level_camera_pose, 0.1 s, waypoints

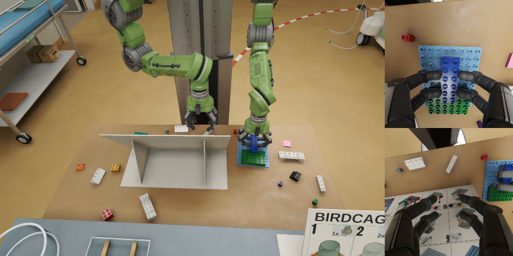R -9 642 618, 0 100 0, 98 0 -20, 43, tips 19 -30 146, 18 29 146, -18 29 146, -18 -30 146. L 205 772 617, 0 100 -1, 99 0 -17, 26, tips 18 22 130, 18 -20 129, -18 -20 130, -18 22 130. Base. Camera 802, -5 73 68, 100 7 0
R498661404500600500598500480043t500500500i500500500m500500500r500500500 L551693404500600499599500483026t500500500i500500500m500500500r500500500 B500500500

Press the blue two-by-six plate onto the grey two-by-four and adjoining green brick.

L551693404500600500598500482012t500497498i500507497m500508497r500490496
